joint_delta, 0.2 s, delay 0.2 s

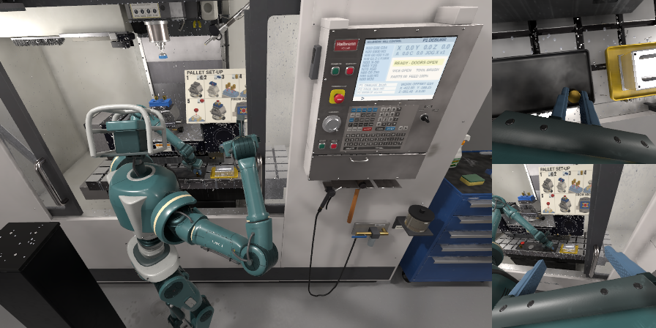R joints 104 77 -43 118 -53 72 -6, 334 -210 1453, 52 76 -39, 85 -50 17, 110. L joints -45 134 22 127 -109 50 104, 417 301 1015, 31 17 -94, 46 -89 -1, 21. Torso joints 491. Base. Camera -171 -826 1886, 55 63 -55, 74 -67 -3

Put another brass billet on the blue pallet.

R500500500500500500501500 L621465485527600545407479 B500500500
